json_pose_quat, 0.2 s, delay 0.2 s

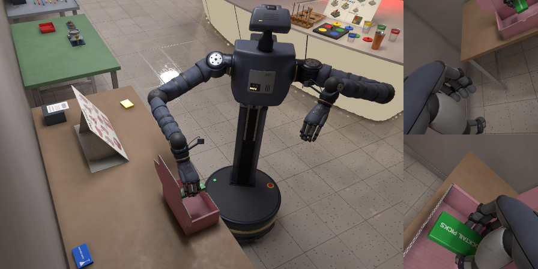R 597 -267 928, -1 0 -100, 81 58 -1, 40, tips 15 17 124, 22 72 126, 4 72 125, -13 73 122, -28 74 109. L 422 194 1143, 0 1 -100, -82 57 0, 40, tips 15 -20 124, 21 -75 126, 4 -75 126, -12 -75 122, -27 -77 109. Base. Camera 1567 -143 2045, -77 -7 -64, -11 99 3
{"right": {"position": [0.597, -0.267, 0.928], "rotation": [0.004, -0.456, -0.890, 0.002], "gripper": 0.040, "thumb": [0.015, 0.017, 0.124], "index": [0.022, 0.072, 0.126], "middle": [0.004, 0.072, 0.125], "ring": [-0.013, 0.073, 0.122], "little": [-0.028, 0.074, 0.109]}, "left": {"position": [0.422, 0.194, 1.143], "rotation": [0.002, -0.461, 0.887, 0.002], "gripper": 0.040, "thumb": [0.015, -0.020, 0.124], "index": [0.021, -0.075, 0.126], "middle": [0.004, -0.075, 0.126], "ring": [-0.012, -0.075, 0.122], "little": [-0.027, -0.077, 0.109]}, "base": [0.000, 0.000, 0.000]}

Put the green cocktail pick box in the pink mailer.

{"right": {"position": [0.605, -0.276, 0.909], "rotation": [0.001, -0.457, -0.890, 0.002], "gripper": 0.025, "thumb": [0.015, 0.034, 0.121], "index": [0.021, 0.063, 0.123], "middle": [0.004, 0.068, 0.124], "ring": [-0.013, 0.070, 0.122]}, "left": {"position": [0.422, 0.194, 1.144], "thumb": [0.015, -0.019, 0.124], "index": [0.021, -0.074, 0.126]}}
